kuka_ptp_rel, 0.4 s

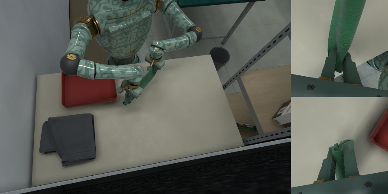R joints 125 35 -118 109 -120 104 -75, 497 -220 195, 12 -31 -94, -93 -37 0, 16. L joints 91 15 -76 110 134 -131 73, 403 12 192, 0 0 -100, -93 -36 0, 15. Torso joints 274. Base. Camera 832 -376 1136, -29 24 -93, 53 85 6

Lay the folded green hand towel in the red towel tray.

R: PTP_REL {A1 0.01, A2 -0.08, A3 0.02, A4 0.00, A5 0.01, A6 0.05, A7 0.05}
R: GRIP(10.9)
L: PTP_REL {A1 -0.02, A2 0.10, A3 0.03, A4 0.11, A5 0.00, A6 0.01, A7 0.00}
L: GRIP(9.9)
SET_base({forward -36.8, left 1.4, turn_left -13.83})
